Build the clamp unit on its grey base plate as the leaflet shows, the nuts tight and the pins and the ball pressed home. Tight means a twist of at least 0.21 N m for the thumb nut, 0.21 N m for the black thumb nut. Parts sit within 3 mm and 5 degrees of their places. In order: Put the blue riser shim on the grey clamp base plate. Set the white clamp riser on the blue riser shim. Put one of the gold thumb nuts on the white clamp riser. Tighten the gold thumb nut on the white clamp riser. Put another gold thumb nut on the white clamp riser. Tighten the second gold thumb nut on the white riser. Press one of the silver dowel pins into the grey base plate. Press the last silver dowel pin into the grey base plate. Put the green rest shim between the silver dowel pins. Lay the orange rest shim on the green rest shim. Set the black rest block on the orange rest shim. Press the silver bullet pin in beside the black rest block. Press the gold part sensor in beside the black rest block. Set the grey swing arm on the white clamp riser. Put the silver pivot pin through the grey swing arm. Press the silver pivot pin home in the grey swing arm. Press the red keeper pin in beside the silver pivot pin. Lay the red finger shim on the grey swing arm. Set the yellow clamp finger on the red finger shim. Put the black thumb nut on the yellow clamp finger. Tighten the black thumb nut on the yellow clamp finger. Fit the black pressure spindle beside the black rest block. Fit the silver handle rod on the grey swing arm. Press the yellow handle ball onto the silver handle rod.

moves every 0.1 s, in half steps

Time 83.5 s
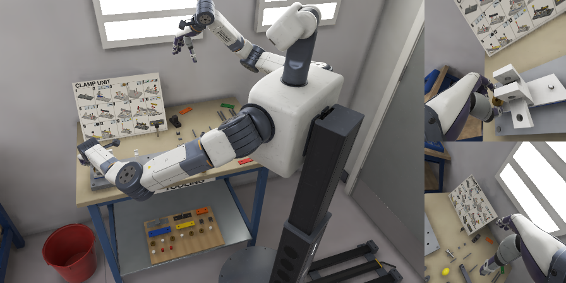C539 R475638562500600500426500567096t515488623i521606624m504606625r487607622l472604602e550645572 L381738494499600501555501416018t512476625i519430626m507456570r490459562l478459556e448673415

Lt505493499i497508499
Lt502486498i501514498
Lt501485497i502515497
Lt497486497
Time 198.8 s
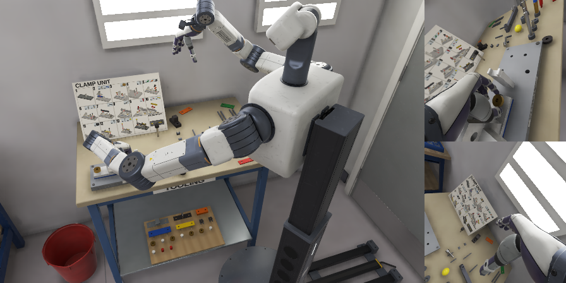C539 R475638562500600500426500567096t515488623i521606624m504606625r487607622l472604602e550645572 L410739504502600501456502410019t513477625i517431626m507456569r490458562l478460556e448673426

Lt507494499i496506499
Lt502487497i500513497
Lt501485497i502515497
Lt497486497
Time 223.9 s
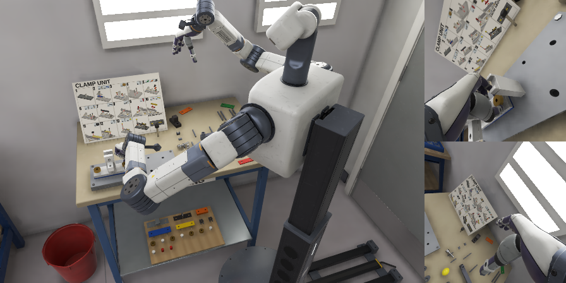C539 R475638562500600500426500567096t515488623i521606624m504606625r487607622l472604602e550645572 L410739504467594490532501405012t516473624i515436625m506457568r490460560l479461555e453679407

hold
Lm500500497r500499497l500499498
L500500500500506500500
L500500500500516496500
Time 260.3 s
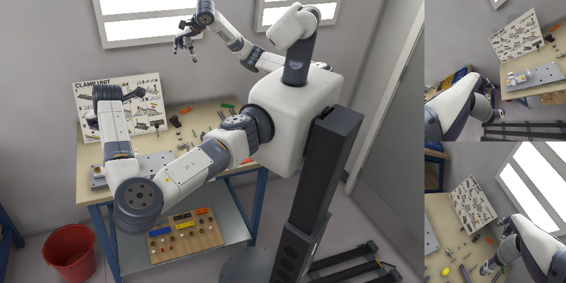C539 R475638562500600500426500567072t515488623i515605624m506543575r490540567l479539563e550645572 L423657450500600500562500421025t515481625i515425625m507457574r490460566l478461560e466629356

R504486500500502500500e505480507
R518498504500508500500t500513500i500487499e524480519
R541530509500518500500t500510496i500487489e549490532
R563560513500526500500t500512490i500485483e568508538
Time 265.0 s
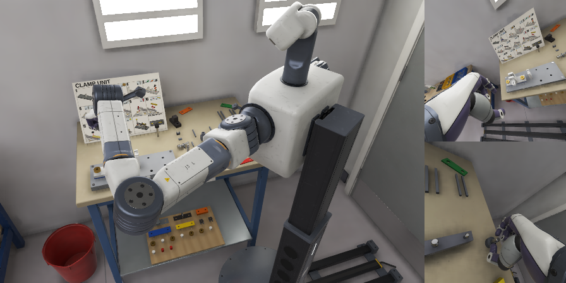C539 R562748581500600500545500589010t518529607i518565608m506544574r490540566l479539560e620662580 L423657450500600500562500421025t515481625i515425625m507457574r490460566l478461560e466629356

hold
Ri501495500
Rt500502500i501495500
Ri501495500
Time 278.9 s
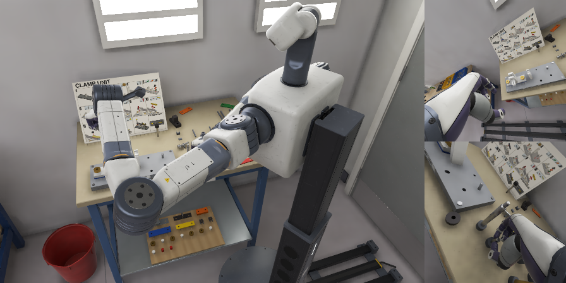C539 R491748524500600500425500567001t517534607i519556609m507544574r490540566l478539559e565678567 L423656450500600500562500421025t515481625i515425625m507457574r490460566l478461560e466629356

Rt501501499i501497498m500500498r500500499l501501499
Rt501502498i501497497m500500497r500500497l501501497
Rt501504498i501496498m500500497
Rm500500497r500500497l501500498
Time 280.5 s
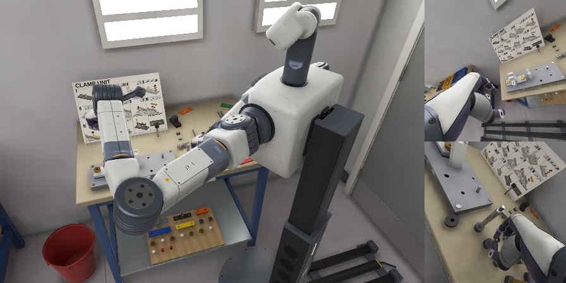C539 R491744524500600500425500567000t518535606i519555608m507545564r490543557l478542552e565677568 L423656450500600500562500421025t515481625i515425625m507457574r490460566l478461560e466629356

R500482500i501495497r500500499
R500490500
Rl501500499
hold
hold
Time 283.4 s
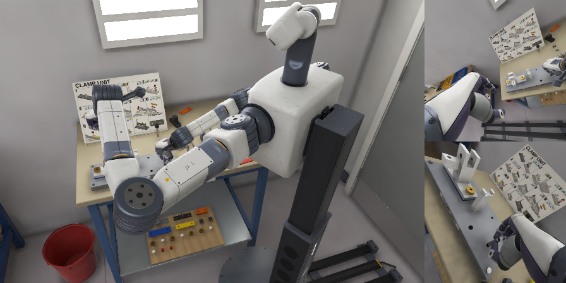C539 R451740511495600504426494567000t518535606i519555608m507545563r490542556l479542551e539679542 L423656450500600500562500421025t515481625i515425625m507457574r490460566l478461560e466629356

hold
hold
R502502500
R502504500i501494496r499501500
R502508500
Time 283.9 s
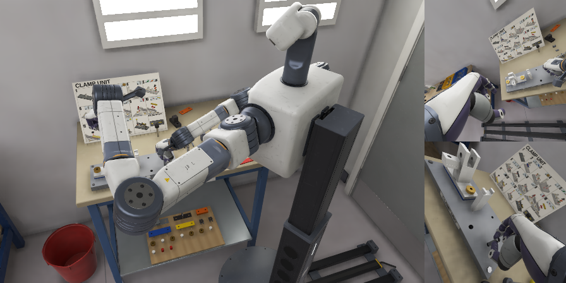C539 R452741511495600504426493567000t518535606i519555608m507545563r490543556l479542551e539680542 L423656450500600500562500421025t515481625i515425625m507457574r490460566l478461560e466629356

R500510500502500500500
R500512500t499502499i501496497
R500512500t500501500i501497498m500500502r500499502l500499502
R500512500m500500503r500499503
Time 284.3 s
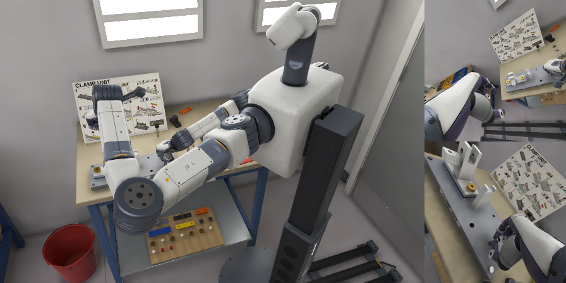C539 R452743512495600505426493567000t517535606i519555608m507545564r490542557l478541552e539681541 L423656450500600500562500421025t515481625i515425625m507457574r490460566l478461560e466629356

R500512500t500501500r500499503l501499503
R500514500m500499502
R500516500t500502499i500496498
R500496500
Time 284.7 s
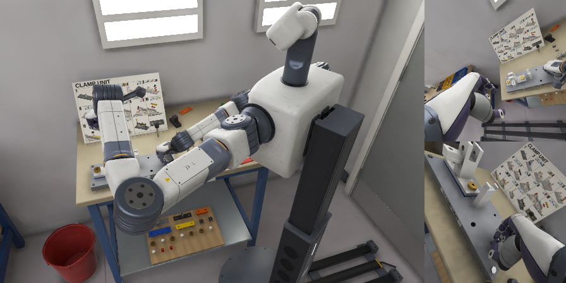C539 R452745511495600505426493567000t517534606i519555608m507544567r490542560l479541554e540681540 L423656450500600500562500421025t515481625i515425625m507457574r490460566l478461560e466629356

Rm500500499r500500499l500500499
hold
hold
hold
hold
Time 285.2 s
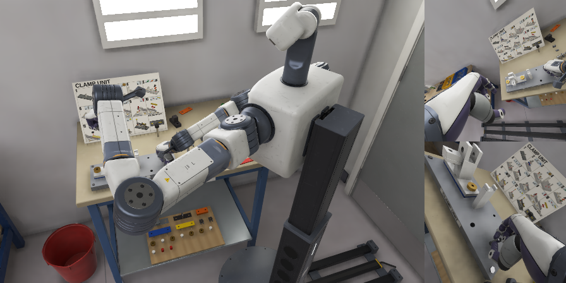C539 R452744511495600505426493566000t517534606i519555608m507544566r490542559l478541553e540681541 L423656450500600500562500421025t515481625i515425625m507457574r490460566l478461560e466629356

R500492500t500501499i501497498
R500486500m500500501r500500501l500500501
hold
Rm499500502
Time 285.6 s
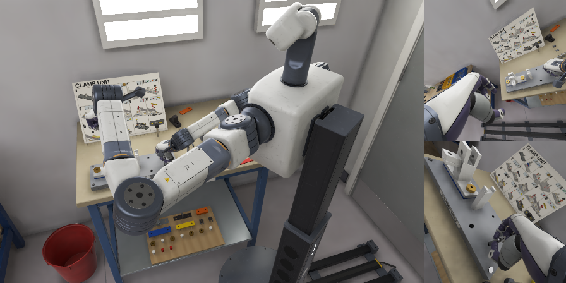C539 R452742512495600505426493567000t517534606i519555608m507544566r490542559l478540554e540681541 L423656450500600500562500421025t515481625i515425625m507457574r490460566l478461560e466629356

hold
hold
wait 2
R500500500498500498500
R500502500
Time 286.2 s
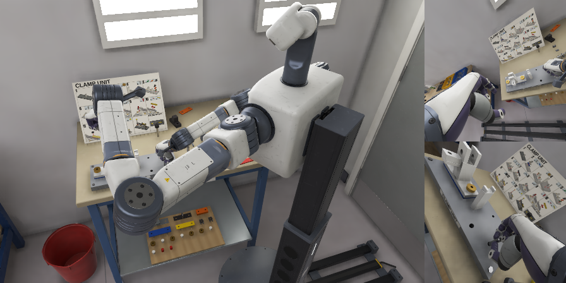C539 R452742512496600504426494567000t517534606i519555608m506544568r490542560l478540554e539681541 L423656450500600500562500421025t515481625i515425625m507457574r490460566l478461560e466629356

R498506500498500498500
R498510500498500498500
R500512500
R500512500
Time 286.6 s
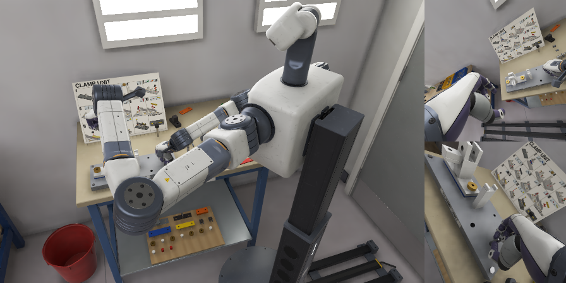C539 R452744512497600504426495567000t517534606i519555608m506544568r490542560l478540554e539681541 L423656450500600500562500421025t515481625i515425625m507457574r490460566l478461560e466629356

R500512500
R502512500
R502514500
R500498500t500502499
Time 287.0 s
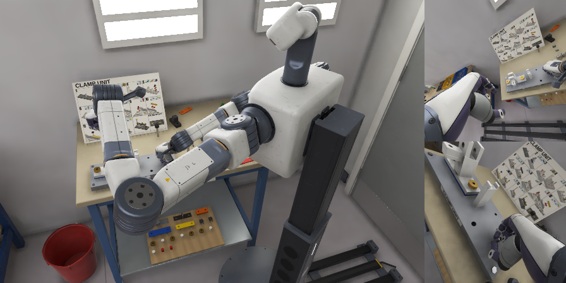C539 R452746511497600504426495567000t517535606i519555607m506544568r490542560l478540554e540682540 L423656450500600500562500421025t515481625i515425625m507457574r490460566l478461560e466629356

Rm500500499
Ri500496498r500500499
Rt500503499m500500498l501500499
hold
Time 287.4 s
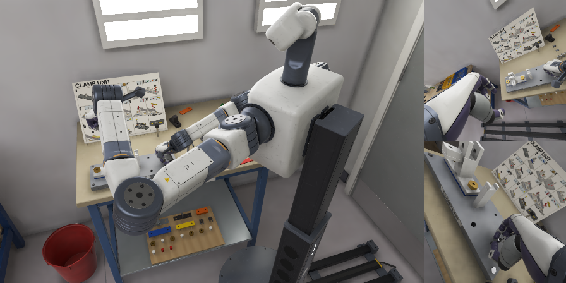C539 R452745511497600504426495567000t517534606i519555608m506544566r490542559l478540554e540682540 L423656450500600500562500421025t515481625i515425625m507457574r490460566l478461560e466629356

hold
Rt501505498i501494497
R502500500t501509496i502490495
R502506500t501510495i502490494m500501499r500501499l500501499
R502512500t501508496i502492495m500501498r500501498
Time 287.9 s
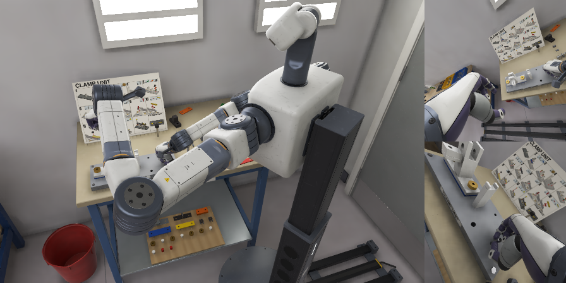C539 R452745512497600504426495567000t517534607i519555608m506544565r490542558l478541553e540682540 L423656450500600500562500421025t515481625i515425625m507457574r490460566l478461560e466629356

R502516500t501509496i502491495r500501498l500501498
R500520500t501511495i502490494m500500498
R500524500t502512494i501488493r500500499
R502524500t502513493i500487492
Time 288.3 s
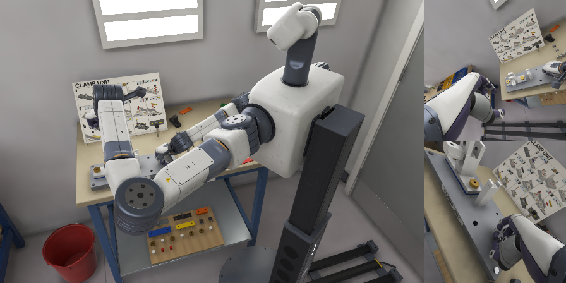C539 R451747511496600503425495566000t515535605i521554608m506545563r490543556l478542551e540683539 L423656450499600500562500421025t515481625i515425625m507457574r490460566l478461560e466629356

R502520502t504514493i501486491
Rt505516491i502484489
R503514506
hold
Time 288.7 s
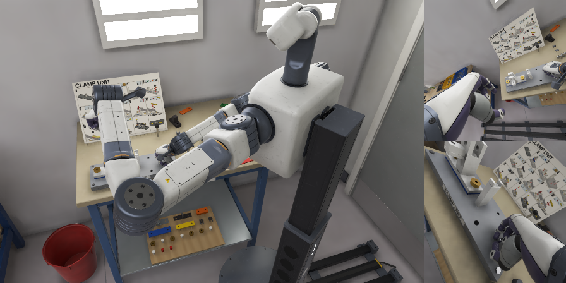C539 R451748511496600503426495567000t515535606i520554608m506545562r490543556l478542551e540683538 L423656450500600500562500421025t515481625i515425625m507457574r490460566l478461560e466629356

hold
R502506502t503509496i501492495
R502500500500500500500t499500500i500499500
R502498500t500498500i500502500
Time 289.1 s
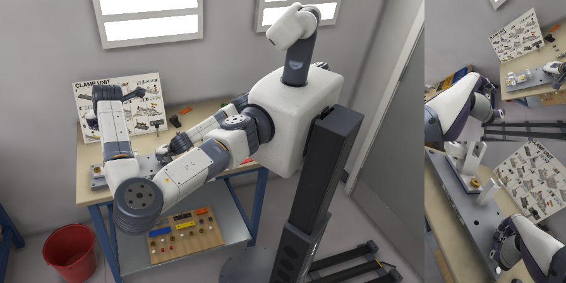C539 R451748511496600503426495567000t515535606i520554608m506545563r490543556l478542551e540683539 L423657450500600500562500421025t515481625i515425625m507457574r490460566l478461560e466629356

R502496500t500495501i500504500
R500486500t500489500i499514500m500499503r500499502l500499501
R500470502t499484501i497521499m500499506r500499504l501497503
R503444508500502500500t500489500i497516500m500498507r500499503l501498505e497476526
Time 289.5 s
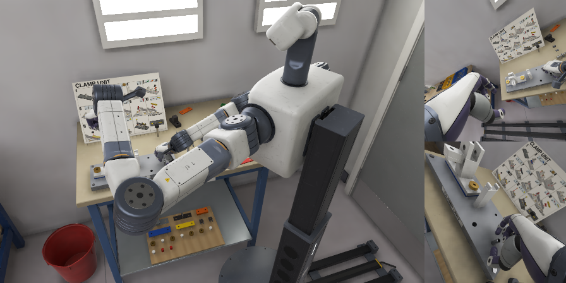C539 R452745511496600504426495567017t515524606i518568608m506543566r490542558l478540552e540683540 L423656450500600500562500421025t515481625i515425625m507457574r490460566l478461560e466629356

R510422521500504500500t501494500m500500506r500499506l500499503e501468540
R524416541500510500500i499502500m500501505r500499505l500500502e512470552
R537424561498516498500m500501504r500499505l500500502e526476557
R546440578498518500500r500500502e537480561
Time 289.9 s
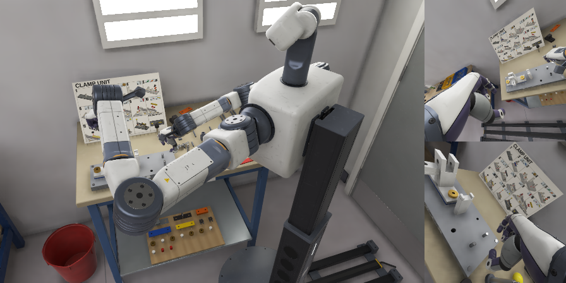C539 R457728520496600503431495573027t516518607i516576608m506544573r490540565l478539557e542677550 L423656450500600500562500421025t515481625i515425625m507457574r490460566l478461560e466629356

R551458586498520500500r500500501l500500502e545484561
R554474595498524498500r500500501e552490558
R554484597498524498500l500500502e556492553
R555492597498524500500e561494549
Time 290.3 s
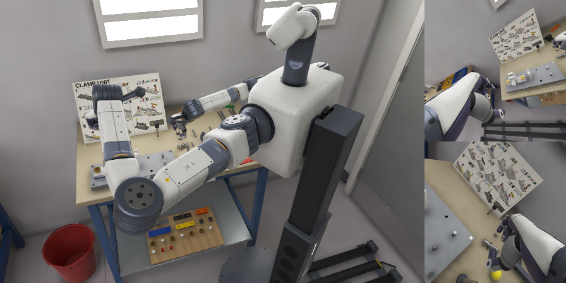C539 R468722540497600503444496583027t516518607i516576608m506544574r490540566l478539559e553674562 L423656450500600500562500421025t515481625i515425625m507457574r490460566l478461560e466629356

R557498597498524500500l501500501e563494545
R558504595498524498500e562496539
R555506597500524498500e562494535
R555512597500524500500e561496531
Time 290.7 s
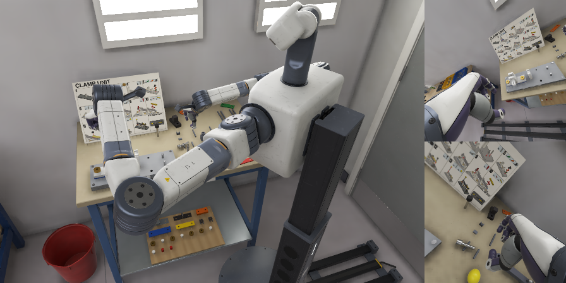C539 R478723557498600502457497590027t516518607i516576608m506544574r490540566l479539559e566673570 L423656450500600500562500421025t515481625i515425625m507457574r490460566l478461560e466629356

R555514597498524500500e561494529
R556516595498522500500e560494525
R557516597498524500500e556492522
R556516595500524500500e552492518
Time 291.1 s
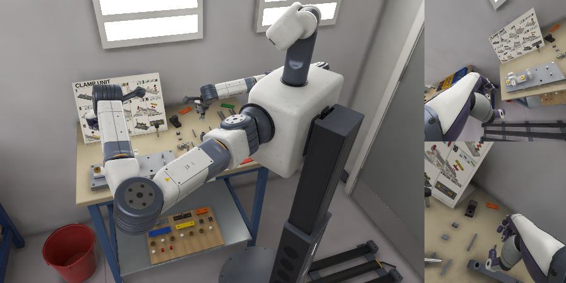C539 R490726577498600501472498596027t516518607i516576608m506544574r490540566l479539559e578672576 L423656450500600500562500421025t515481625i515425625m507457574r490460566l478461560e466629356

R556516595500524498500e549492516
R555516597500522498500e545490513
R555518597498522500500e543492511
R555518597498524500500e537490510
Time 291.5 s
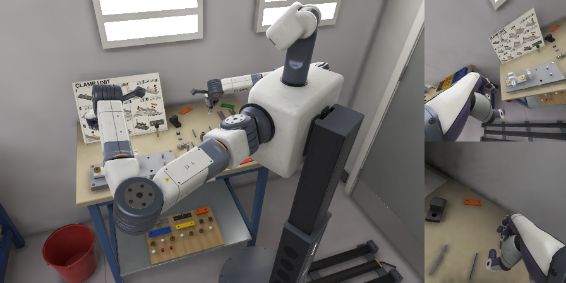C539 R501729596499600501488499599027t516518607i516576608m506544574r490540566l479539559e588670578 L423656450500600500562500421025t515481625i515425625m507457574r490460566l478461560e466629356

R556516595500524500500
R556514595500524500500
R558516595500524498500
R556518595500524498500
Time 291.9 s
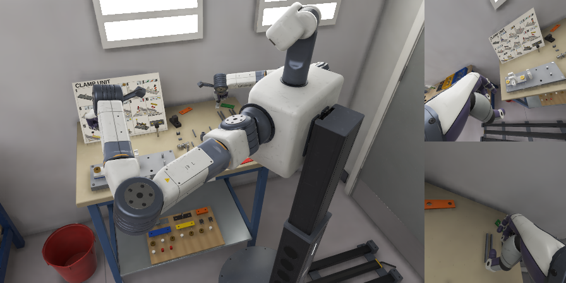C539 R514733618499600500507500600027t516518607i516576608m506544574r490540566l479539559e593669580 L423656450500600500562500421025t515481625i515425625m507457574r490460566l478461560e466629356

R554518595500522500500e508492505
R554522593500522500500e502492504
R550526588500522500500
R546534578500520500500
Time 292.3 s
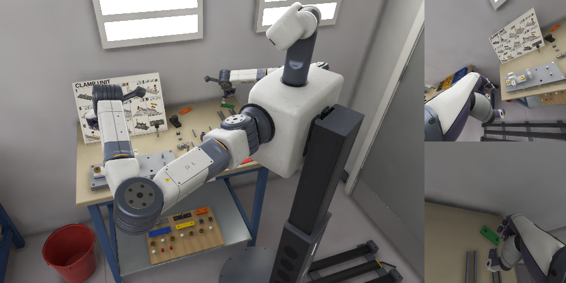C539 R524737635499600499521501598027t516518607i516576608m506544574r490540566l479539559e594668580 L423656450500600500562500421025t515481625i515425625m507457574r490460566l478461560e466629356

R537540565500516500500
R525544543500510500500
R513544524
R505536507502502498500
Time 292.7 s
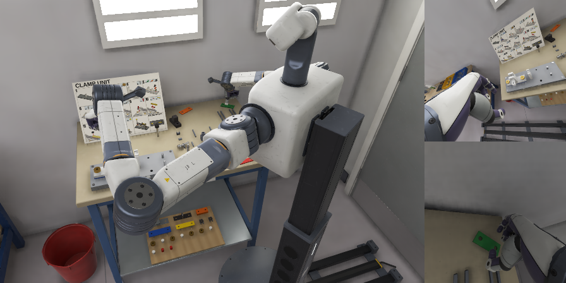C539 R529747645499600499529502596027t516518607i516576608m506544574r490540566l479539559e589671578 L423656450500600500562500421025t515481625i515425625m507457574r490460566l478461560e466629356

R500524500
hold
R500504500
hold
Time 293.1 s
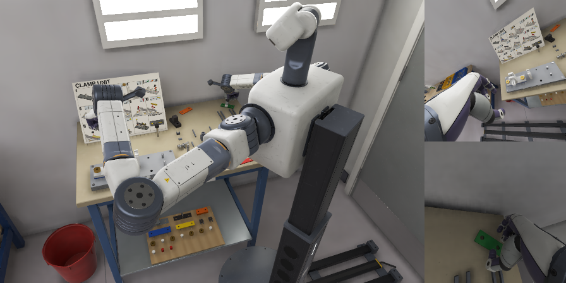C539 R530749645500600499530501596027t516518607i516576608m506544574r490540566l479539559e588672577 L423656450500600500562500421025t515481625i515425625m507457574r490460566l478461560e466629356

hold
hold
R498502500
R498506500
R498510500
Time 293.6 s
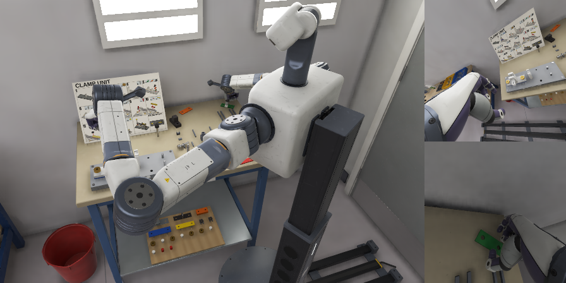C539 R529750645500600499529501596027t516518607i516576608m506544574r490540566l479539559e587672577 L423656450500600500562500421025t515481625i515425625m507457574r490460566l478461560e466629356

R498512498
R498512498
R500512500
R500512502
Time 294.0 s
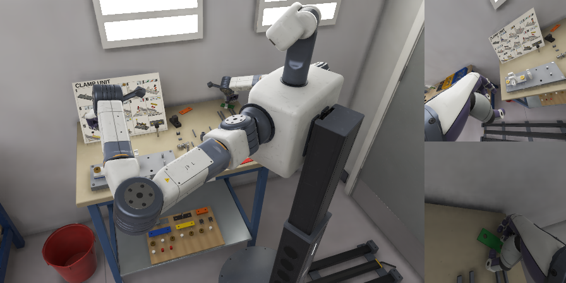C539 R529752645500600499530501596027t516518607i516576608m506544574r490540566l479539559e586673576 L423656450500600500562500421025t515481625i515425625m507457574r490460566l478461560e466629356

R500512500
R500512500
R500512500
R500512500
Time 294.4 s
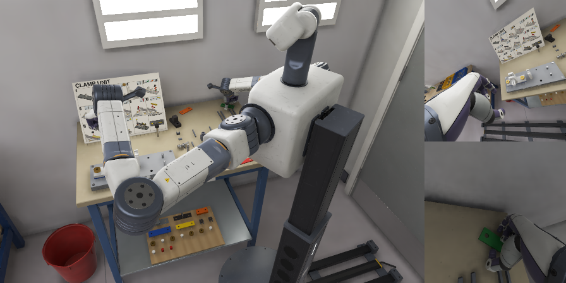C539 R529754645500600500530500596027t516518606i516576607m506544574r490540566l479539559e584674576 L423656450500600500562500421025t515481625i515425625m507457574r490460566l478461560e466629356

R500500500
hold
R500500500
R500500500
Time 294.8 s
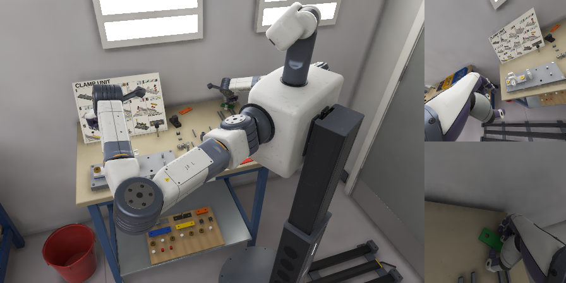C539 R529754645500600500529500596027t516518606i516576607m506544574r490540566l479539559e585674576 L423656450500600500562500421025t515481625i515425625m507457574r490460566l478461560e466629356

hold
hold
Rt501505500i501495500
hold
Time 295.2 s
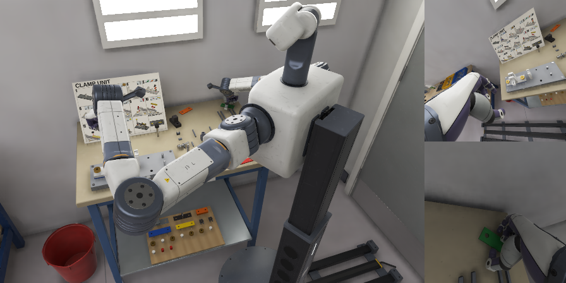C539 R529754645500600499529500596026t516519606i516575608m506544574r490540566l479539559e585674576 L423656450500600500562500421025t515481625i515425625m507457574r490460566l478461560e466629356

Ri501495500
Ri500495500
Rt500501500i500495500
Rt500501500i500495500
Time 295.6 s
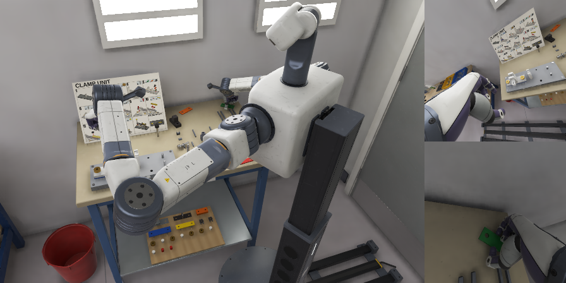C539 R529754645500600499529500596017t517523607i517567608m506544574r490540566l479539559e585674576 L423656450500600500562500421025t515481625i515425625m507457574r490460566l478461560e466629356

Rt501503500i501495500
Rt500500499i500499500
R500502500t500502499i500498499m500500499r500500498l500500499
Rt500503499i500497498m500500497r500500497l500500497
R500504500t500504499i501496498
Ri501495498m500500497r500500497l501500497
Rm500500497r500500497
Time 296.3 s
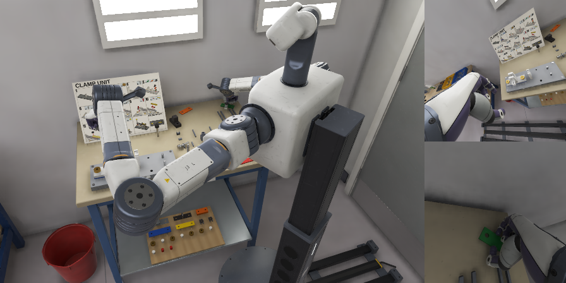C539 R529754645500600499529500596016t517525606i517567608m506544571r490540563l479539557e584674576 L423656450500600500562500421025t515481625i515425625m507457574r490460566l478461560e466629356

Rm500500497r500500497l500501498
hold
Rm500500497r500501497l500501498
hold
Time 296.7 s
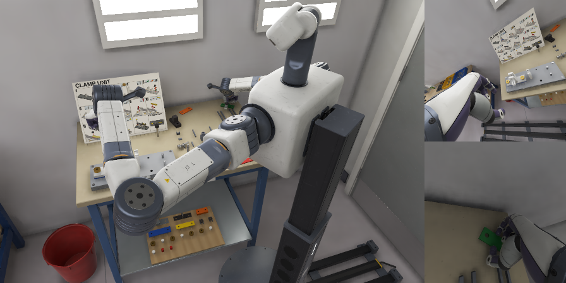C539 R529754645500600499529501596016t517525606i517567608m506544567r491540560l479540554e584674576 L423656450500600500562500421025t515481625i515425625m507457574r490460566l478461560e466629356

hold
R500500502m500501498r499501499l500501499
R500496502
R500490502
R500486500
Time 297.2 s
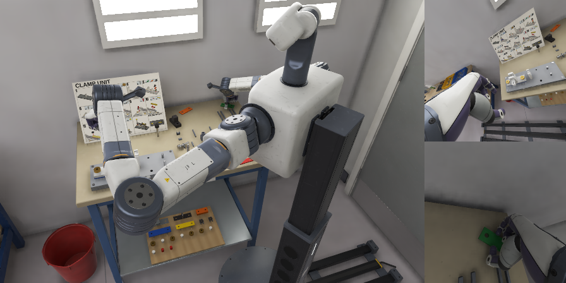C539 R529753645500600499529501596016t517525607i517567608m506545564r490542558l478541552e585674576 L423657450500600500562500421025t515481625i515425625m507457574r490460566l478461560e466629356

R500482498
R500480498
R500480500
R500482502
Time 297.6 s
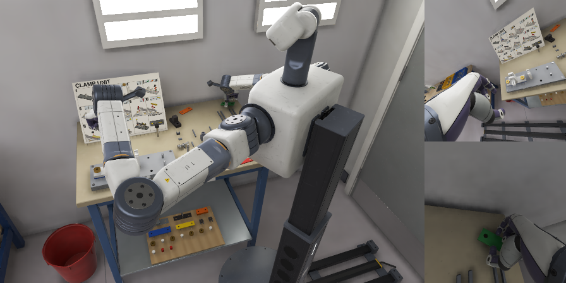C539 R529750645500600500530500596016t517525607i517567608m506545564r490542558l478541552e587673577 L423656450500600500562500421025t515481625i515425625m507457574r490460566l478461560e466629356

hold
hold
hold
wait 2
R498488498
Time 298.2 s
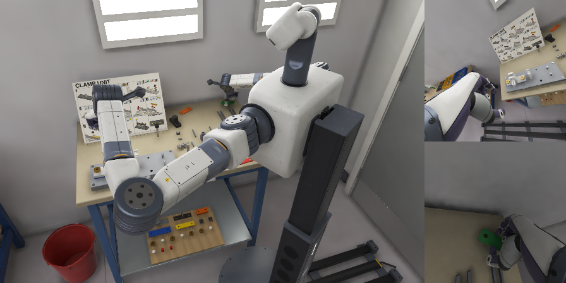C539 R529748645500600499529500596016t517525607i517567608m506545564r490542558l478541552e587672577 L423656450500600500562500421025t515481625i515425625m507457574r490460566l478461560e466629356

R495476491498496500500
R481462472498486500500
R468458448496474500500
R457466431496466500500
